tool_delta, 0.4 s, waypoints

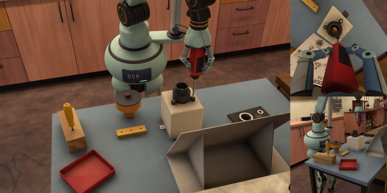R 166 583 936, 2 100 0, 92 -2 40, 41, tips 0 -25 145, 24 16 145, -27 14 146. Base. Camera 886, -2 61 79, 100 3 0

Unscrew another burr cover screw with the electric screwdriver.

R500500506500501500485t500526487i468480480m537480477 B500500500
